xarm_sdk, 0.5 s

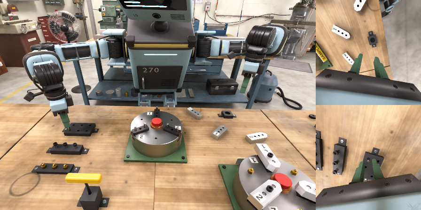R 485 -398 60, 0 0 -100, -90 -44 0, 24. L 410 345 171, 0 0 -100, -83 56 0, 34. Base. Camera 1016 -58 480, -84 5 -54, 5 100 2
right.set_servo_cartesian([485.1, -398.4, 60.1, 179.8, 0.1, -64.0])
right.set_gripper_position(182)
left.set_servo_cartesian([410.3, 344.8, 171.0, -179.9, -0.2, -123.8])
left.set_gripper_position(262)
base.move(0.0, 0.0, 0.0)

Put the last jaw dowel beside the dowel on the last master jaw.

right.set_servo_cartesian([485.2, -398.2, 38.9, 179.8, 0.1, -64.0])
left.set_servo_cartesian([410.6, 344.8, 171.0, -179.9, -0.2, -123.8])
base.move(-0.1, 0.2, 0.0)
